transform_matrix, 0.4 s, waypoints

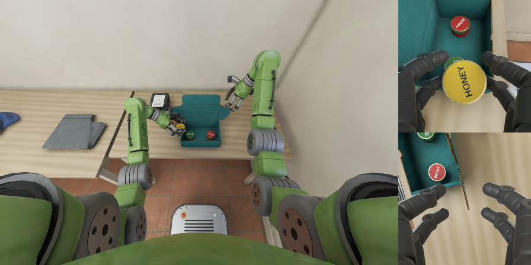R 628 -161 229, 9 37 -93, 98 -22 0, 44, tips 18 -30 146, 18 30 146, -18 30 147, -18 -30 146. L 539 95 134, 3 -74 -67, -100 -4 0, 40, tips 18 28 146, 18 -28 146, -18 -31 147, -18 31 147. Base. Head 0 56. Camera 106 0 732, 56 0 -83, 0 -100 0
right matrix: 0.201 0.976 0.085 0.628 0.904 -0.219 0.368 -0.161 0.378 0.003 -0.926 0.229; gripper: 0.044; thumb: 0.018 -0.030 0.146; index: 0.018 0.030 0.146; middle: -0.018 0.030 0.147; ring: -0.018 -0.030 0.146
left matrix: 0.030 -0.999 0.031 0.539 -0.671 -0.043 -0.740 0.095 0.741 0.002 -0.671 0.134; gripper: 0.040; thumb: 0.018 0.028 0.146; index: 0.018 -0.028 0.146; middle: -0.018 -0.031 0.147; ring: -0.018 0.031 0.147
base: 0.000 0.000 0.000
head: 0.002 0.979

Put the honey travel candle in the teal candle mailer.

right gripper: 0.045; index: 0.018 0.031 0.146; middle: -0.018 0.031 0.146; ring: -0.018 -0.031 0.147
left matrix: 0.030 -0.999 0.030 0.544 -0.671 -0.043 -0.740 0.059 0.741 0.002 -0.672 0.128; middle: -0.018 -0.001 0.136; ring: -0.018 0.000 0.137
